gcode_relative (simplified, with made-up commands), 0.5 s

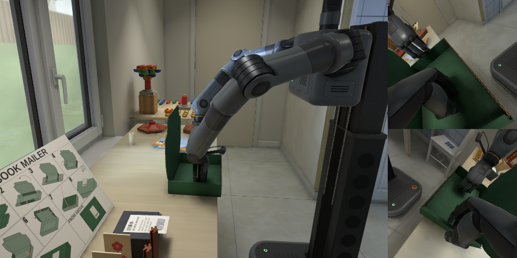R 483 -174 773, -2 -26 -97, 8 96 -26, 19, tips 17 29 123, 25 65 124, 6 64 124, -14 65 120. L 479 52 723, 2 19 -98, 1 98 19, 22, tips 17 -28 124, 25 -68 125, 6 -65 124, -14 -65 121. Base. Camera 467 1025 1242, 5 -96 -29, -100 -6 1

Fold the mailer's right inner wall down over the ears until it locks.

T1 G91 G1 X23.4 Y-48.6 Z42.5 A2.8 B-1.9 C-10.1 S20.3
T1 M100 (middle) 0.0 -6.2 -3.0
T2 G91 G1 X9.0 Y-22.8 Z14.5 A-15.0 B-3.2 C6.8 S25.2
T2 M100 (index) -0.8 11.7 -0.8
M100 (base) 0.0 0.0 -0.1
